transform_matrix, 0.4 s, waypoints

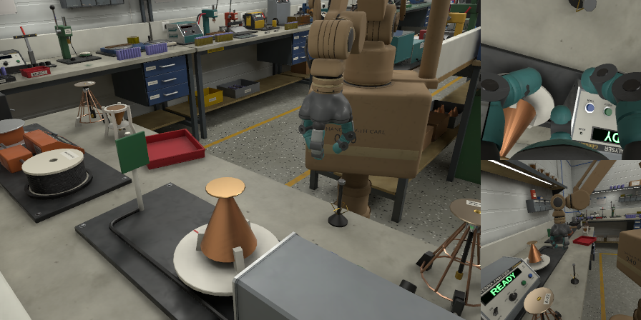R 571 -109 1167, 2 0 -100, 65 76 1, 42, tips 0 -31 119, 28 16 119, -27 16 119. Camera 1309 -83 1491, -86 -25 -44, -26 97 -4
matrix: -0.756 0.655 0.017 0.571 0.655 0.756 -0.004 -0.109 -0.016 0.008 -1.000 1.167; gripper: 0.042; thumb: 0.000 -0.031 0.119; index: 0.028 0.016 0.119; middle: -0.027 0.016 0.119

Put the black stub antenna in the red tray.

matrix: -0.790 0.613 0.007 0.522 0.614 0.790 0.005 -0.064 -0.003 0.008 -1.000 1.122; gripper: 0.033; thumb: 0.000 -0.029 0.120; index: 0.025 0.014 0.119; middle: -0.025 0.014 0.120
